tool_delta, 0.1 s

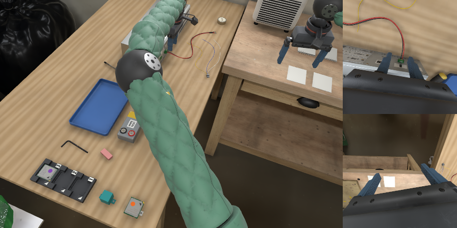R 463 570 677, 0 100 0, -99 0 11, 110. L 44 736 955, 0 100 0, -37 0 -93, 44. Base. Camera 1660, 4 79 61, 100 -5 0

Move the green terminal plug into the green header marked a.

R500501500 L493506521501500500484 B500500500
